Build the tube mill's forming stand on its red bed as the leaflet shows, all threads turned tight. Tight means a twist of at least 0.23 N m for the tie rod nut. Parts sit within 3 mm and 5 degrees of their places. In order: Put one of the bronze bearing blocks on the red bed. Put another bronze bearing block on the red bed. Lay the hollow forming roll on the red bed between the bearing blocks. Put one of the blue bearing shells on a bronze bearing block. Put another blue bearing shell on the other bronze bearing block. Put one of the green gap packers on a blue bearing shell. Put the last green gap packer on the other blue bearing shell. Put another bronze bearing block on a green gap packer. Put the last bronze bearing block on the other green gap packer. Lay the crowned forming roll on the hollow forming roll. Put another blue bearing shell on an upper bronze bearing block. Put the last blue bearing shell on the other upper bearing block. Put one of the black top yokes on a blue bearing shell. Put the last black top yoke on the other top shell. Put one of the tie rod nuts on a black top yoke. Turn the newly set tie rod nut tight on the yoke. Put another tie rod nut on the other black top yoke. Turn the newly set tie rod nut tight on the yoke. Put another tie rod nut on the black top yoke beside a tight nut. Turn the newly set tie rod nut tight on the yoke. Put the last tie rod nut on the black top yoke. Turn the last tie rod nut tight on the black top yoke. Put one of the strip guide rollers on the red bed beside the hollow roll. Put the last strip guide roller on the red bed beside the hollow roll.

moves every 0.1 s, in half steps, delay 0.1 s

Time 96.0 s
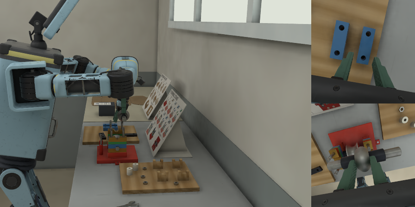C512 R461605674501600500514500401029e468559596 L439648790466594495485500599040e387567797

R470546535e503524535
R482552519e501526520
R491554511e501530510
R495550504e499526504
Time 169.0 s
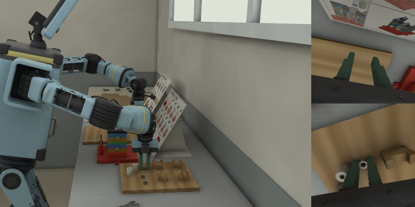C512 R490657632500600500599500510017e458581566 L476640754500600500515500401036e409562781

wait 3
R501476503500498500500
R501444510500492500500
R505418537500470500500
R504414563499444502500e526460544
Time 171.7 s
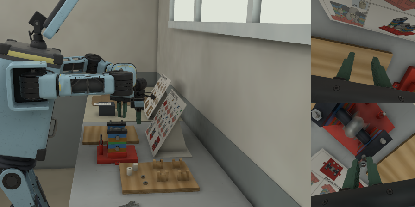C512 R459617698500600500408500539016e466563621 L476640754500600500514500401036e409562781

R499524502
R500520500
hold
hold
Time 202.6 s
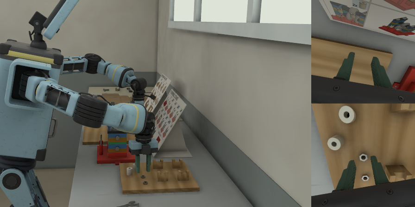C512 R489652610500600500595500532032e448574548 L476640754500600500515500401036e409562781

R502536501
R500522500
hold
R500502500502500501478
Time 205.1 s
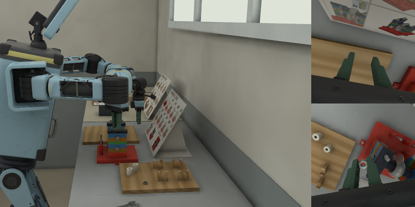C512 R455619657500600500421501561016e465562578 L476641754500600500515500401036e409562781

R470488545500440500500
R482512524500466500500
R491514511502484501500
hold
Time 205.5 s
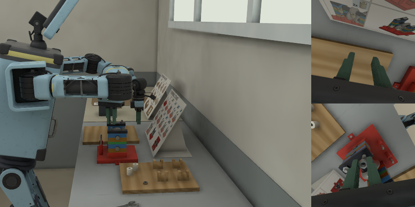C512 R449617665500600500403500526016e467561590 L476641754500600500515500401036e409562781

hold
hold
R503510499
R501520498
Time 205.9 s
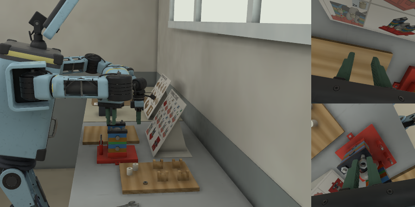C512 R449618665500600500403500525016e467561590 L476640754500600500514500401036e409562781

R501522498
R500518500
R500512500
hold
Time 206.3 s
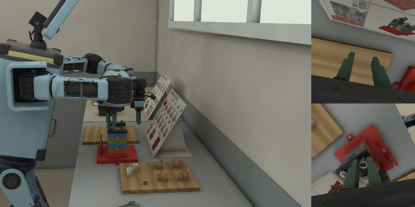C512 R449622665500600500403500525016e467564590 L476640754500600500515500401036e409562781

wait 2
R500500500
R500504500
R500506500
R500504500498508499500
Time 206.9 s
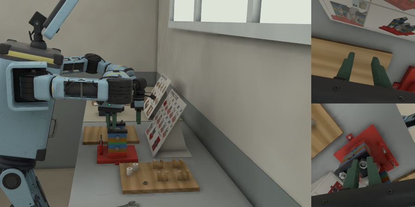C512 R449623665500600500403500525016e467564590 L476640754500600500515500401036e409562781

R502502501498550499500
R502502501500594500500e501498503
R502502501501614498500
R502502501501616498500
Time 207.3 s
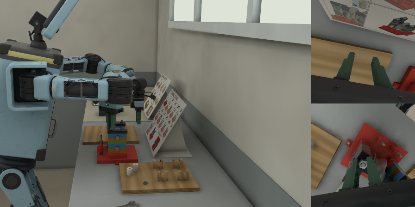C512 R449623665500600500426500567016e467565590 L476641754500600500514500401036e409562781

R502502501501616498500
R503502499501618498500e500498500
R503502499499618497500
R503502499499618497500
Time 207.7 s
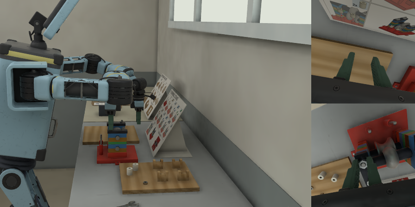C512 R449623665499600500505500600016e468565590 L476641754500600500515500401036e409562781

R503502499501618498500
R504502498501618498500e498500499
R504502498499618497500
R504502498499618497500
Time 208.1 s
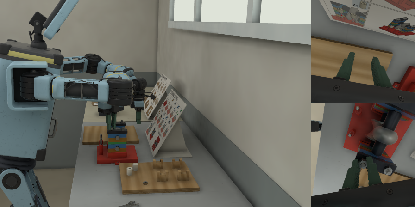C512 R449623666500600500581500559016e468566590 L476640754500600500515500401036e409562781

R502502497501616498500
R502502497501618498500e499500497
R502502497500618500500
R502502497500616500500
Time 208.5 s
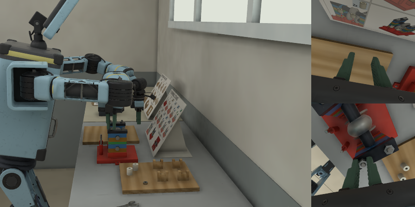C512 R449623666500600501597500474016e467567590 L476640754500600500515500401036e409562781

R501502496499616497500
R499502497498618499500e500500500
R499502497500618500500
R499502497501616498500
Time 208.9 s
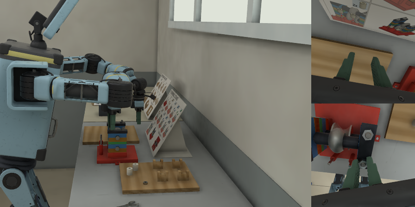C512 R450623666500600500540500408016e467567590 L476640754500600500514500401036e409562781

R499502497501616498500e500502500
R498502499500616500500
R498502499500612500500
R498502499501602498512
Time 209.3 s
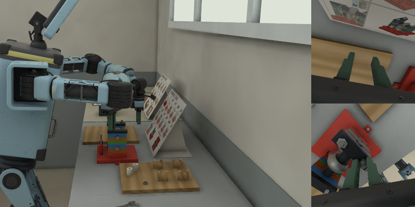C512 R450623665500600500455500411016e467568590 L476641754500600500514500401036e409562781

R500502500501562498500
R500500500500520500500
hold
R500500500500492500500
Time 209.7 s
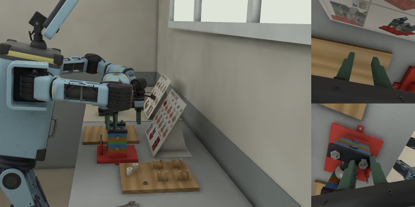C512 R450624665500600500425500434028e467569590 L476640754500600500515500401036e409562781

R500500500500450500500e502492501
R500500500500406500500
R500500500499388502500
R499500502499384502500
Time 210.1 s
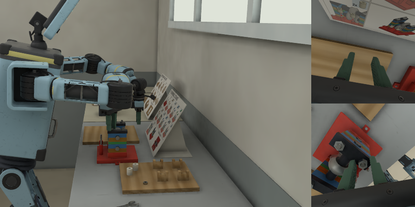C512 R450624665500600500464500407028e467569590 L476641754500600500515500401036e409562781

R499500502499384502500e499492502
R500500500499384502500
R502500501500384500500
R500504500499384502500
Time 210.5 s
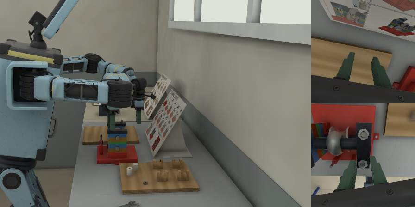C512 R450623665500600500550500413028e467567590 L476640754500600500515500401036e409562781

R500500500499384502500e502492501
R500498500499384502500
R500500500500382500500
R500500500500384500500
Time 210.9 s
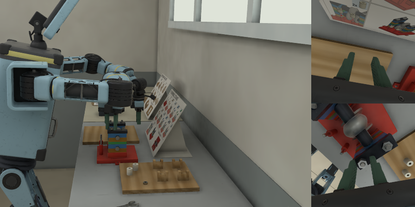C512 R449624665500600500599500484028e467567590 L476641754500600500515500401036e409562781

R500500500499384502500e500492500
R500500500499386502500
R500500500500384500500
R500502500500384500500
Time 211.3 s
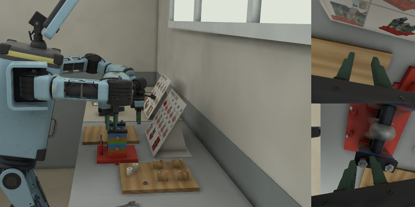C512 R449624665500600500575500566028e467566590 L476640754500600500515500401036e409562781

R500500500499382502500e502494501
R500500500499384502500
R500500500500384500500
R500500500500384500500
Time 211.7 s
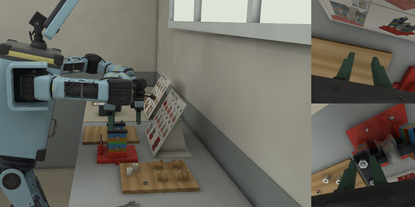C512 R449624665500600500495500600028e468565590 L476641754500600500515500401036e409562781

R500500500499386502500e500492500
R500500500499388502500
R500500500500396500500
R500502500500412500479
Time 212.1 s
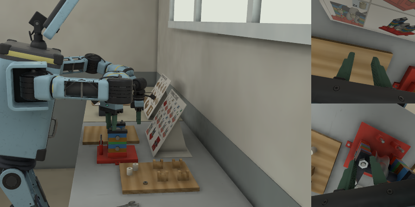C512 R449624665500600500420500561028e468564591 L476640754500600500515500401036e409562781

R500500500500448500500
hold
R501500498500498500500
R501500498500508500500
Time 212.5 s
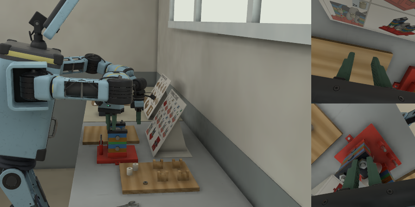C512 R449624665500600500405500532016e468565590 L476641754500600500515500401036e409562781

R501500498500550500500
R501500498500594500500e500496500
R501500498501612498500
R501500498501616498500
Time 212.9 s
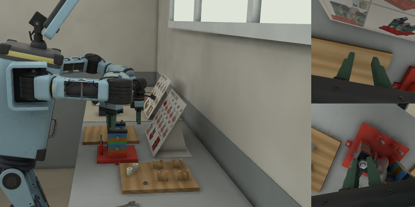C512 R449624665500600500430500572016e467565590 L476640754500600500515500401036e409562781

R501500498501618498500
R501500498499618497500e499498502
R501500498498616499500
R501500498500616500500
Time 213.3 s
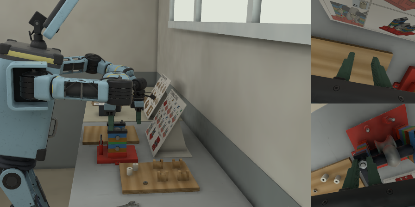C512 R449624665500600500512500599016e467566590 L476640754500600500515500401036e409562781

R501500498501616498500e502500501
R501500498499616497500
R501500498501616498500
R501500498501616498500
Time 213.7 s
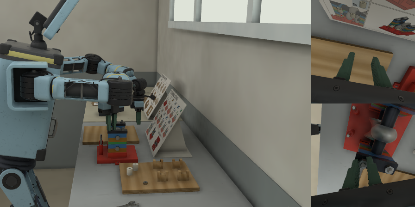C512 R449624665500600500585500553016e468566590 L476641754500600500515500401036e409562781

R501500498501618498500e499500502
R501500498501618498500
R501500498501616498500
R501500498498616499500e499500502
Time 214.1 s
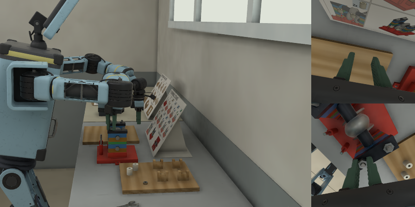C512 R449624665500600500594500467016e467567590 L476640754500600500515500401036e409562781

R501500498498616499500
R501500498501616498500
R501500498501616498500e502502501
R501500498499618497500
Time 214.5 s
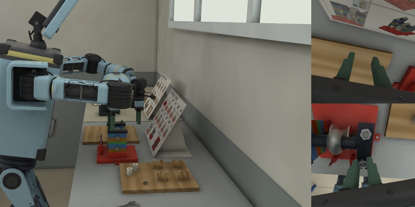C512 R449624665499600500534501406016e467568590 L476641754500600500514500401036e409562781

R501500498499616497500
R501500498501614498500
R501500498501604498500e498500499
R501500498499588497500
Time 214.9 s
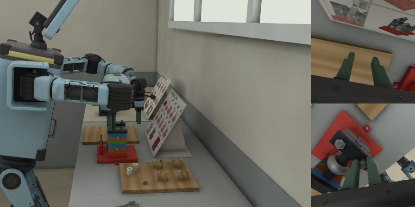C512 R449624665500600500450500414016e467570590 L476640754500600500515500401036e409562781

R501500498499552497500
R501500498500518500500
hold
hold
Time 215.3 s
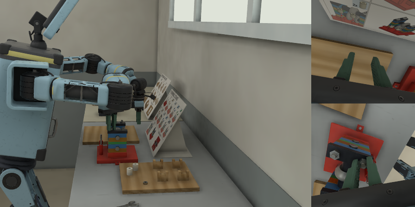C512 R449624665500600500424500435016e467570590 L476641754500600500515500401036e409562781

R501500498500498500512
hold
R500500500
hold
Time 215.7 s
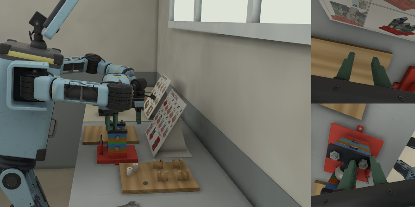C512 R450624665500600500425500434028e467570590 L476640754500600500514500401036e409562781

R499500502500472500500
R500500500500426500500
R500500500500394500500
R500500500499384502500e502488501
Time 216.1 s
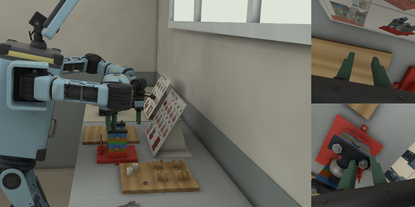C512 R449624665500600500453500412028e467570590 L476640754500600500515500401036e409562781

R500500500499384502500
R500498500500384500500
R500498500500382500500
R500500500499384502500
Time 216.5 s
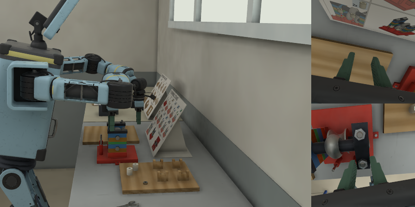C512 R449624665500600501539500408028e467568590 L476641754500600500515500401036e409562781

R500500500499384502500e501492503
R500500500499384502500
R500500500500384500500
R500500500500384500500
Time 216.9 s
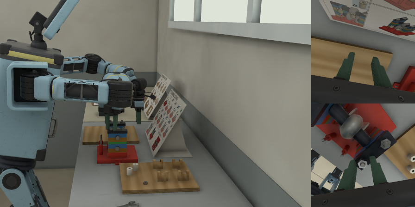C512 R449624665499600500596501473028e467567590 L476641754500600500515500401036e409562781

R500500500498384499500e501490503
R500500500497384501500
R500498500499384502500
R500500500499384502500
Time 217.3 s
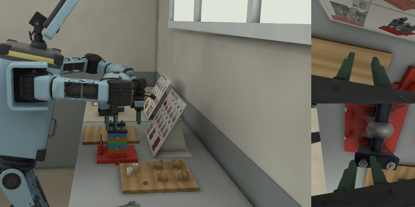C512 R449624665500600500582500557028e468566590 L476640754500600500515500401036e409562781

R500500500500382500500
R500500500500382500500e500492500
R500500500499382502500
R500498500499384502500
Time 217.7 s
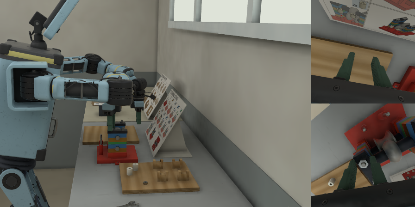C512 R449624665500600500506500600028e468566590 L476641754500600500515500401036e409562781

R500500500499384502500
R500500500499382502500e500494500
R500500500500390500500
R500500500500402500500
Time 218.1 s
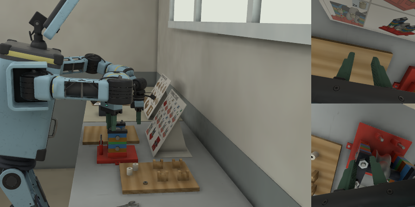C512 R449624665500600500427500568028e468565591 L476640754500600500515500401036e409562781

R500500500499430502479
R502500501500466500500
R500500500
hold
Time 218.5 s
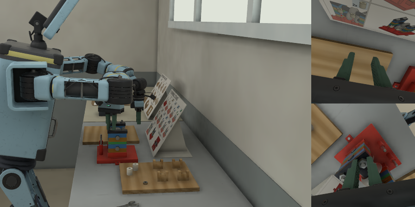C512 R449624665500600500405500531016e468565591 L476641754500600500515500401036e409562781

R501500498500528500500
R501500498500574500500e500496500
R501500498501606498500
R501500498501616498500
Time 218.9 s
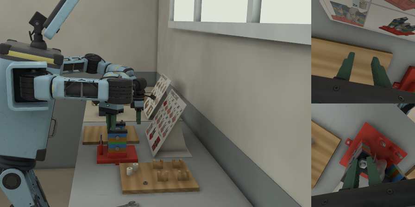C512 R449624665500600500423500563016e468565590 L476641754500600500514500401036e409562781

R501500498501618498500
R501500498501616498500e500498500
R501500498501616498500
R501500498500616500500
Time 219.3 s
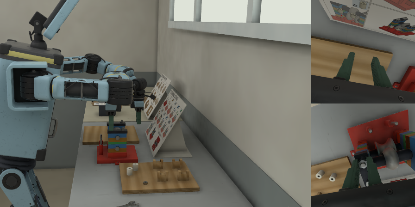C512 R449624665500600500501500600016e468565590 L476641754500600500515500401036e409562781

R501500498500618500500
R501500498499616497500e499498502
R501500498499618497500
R501500498501618498500
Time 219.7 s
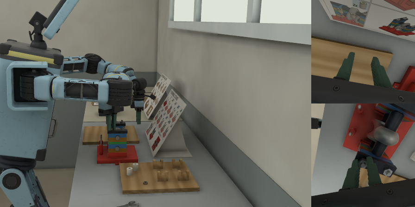C512 R449624665500600500578500562016e467566590 L476640754500600500515500401036e409562781

R501500498501618498500e500502500
R501500498501616498500
R501500498501614498500
R501500498501616498500e500500500
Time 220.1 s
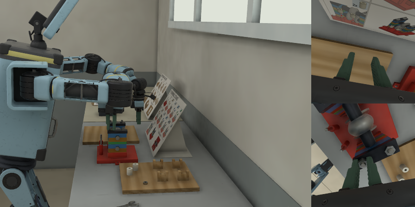C512 R449624665500600500598500478016e467567590 L476641754500600500514500401036e409562781

R501500498501618498500
R501500498499616497500
R501500498498614499500
R501500498501618498500e500500500
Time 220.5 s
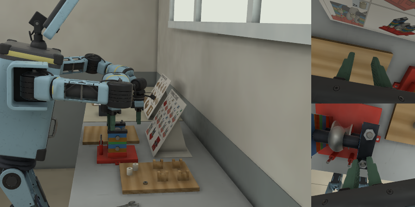C512 R449624665500600500545500411016e467568590 L476640754500600500515500401036e409562781

R501500498501618498500
R501500498501616498500
R501500498501610498500
R501500498500600500500e499500502
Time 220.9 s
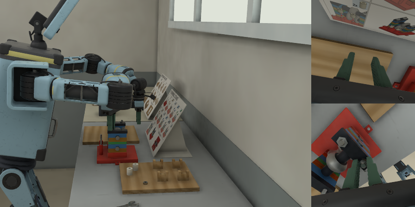C512 R449624665500600500459500409016e467569590 L476641754500600500515500401036e409562781

R501500498500572500512
R501500498500532500500
hold
R499500502500500500500
